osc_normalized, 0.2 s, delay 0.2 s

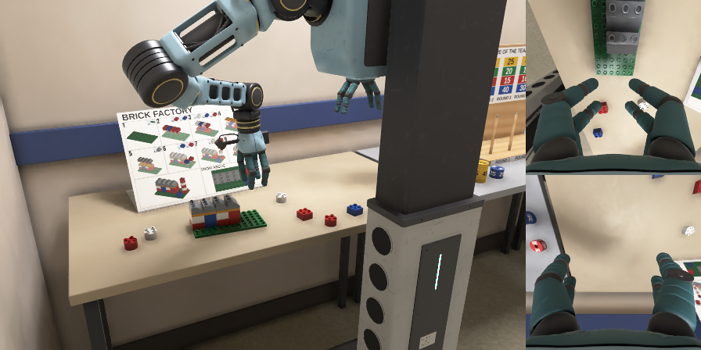R 366 -186 257, 0 0 -100, 0 100 0, 112, tips 19 -66 131, 19 66 131, -19 66 131, -19 -66 131. L 265 216 121, -1 -8 -100, 100 -9 0, 39, tips 19 28 131, 19 -28 131, -19 -25 131, -19 25 131. Base. Camera -668 616 510, 85 -39 -35, -42 -91 -2

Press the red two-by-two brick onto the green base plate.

[0.000, -0.002, 0.000, 0.000, 0.000, 0.000, -1.00, 0.000, 0.000, 0.000, 0.000, 0.000, 0.000, 0.000, 0.000, 0.000, 0.000, 0.000, 0.000, -0.060, -0.252, -0.090, -0.006, -0.004, 0.099, 0.24, 0.000, 0.000, 0.000, 0.000, 0.000, 0.000, 0.000, 0.000, 0.000, 0.000, 0.000, 0.000, 0.000, 0.000, 0.000]
